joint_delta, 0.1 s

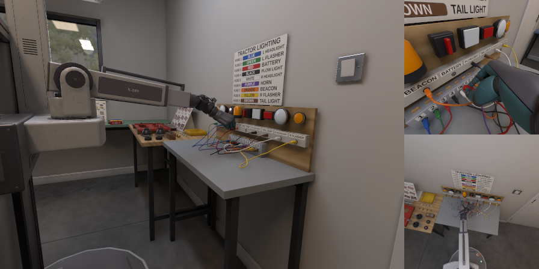R joints -5 83 112 -43 -44 110, 805 -16 921, 62 19 -76, 32 -95 2, 0, tips 17 43 120, 16 63 122, 7 32 70, -8 29 64, -17 31 57. Torso joints 633. Base. Camera 20 -864 1074, 56 81 -17, 83 -56 2

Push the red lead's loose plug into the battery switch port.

R481504532453414599501t503528484i506469487m500500500r500500499l501500501
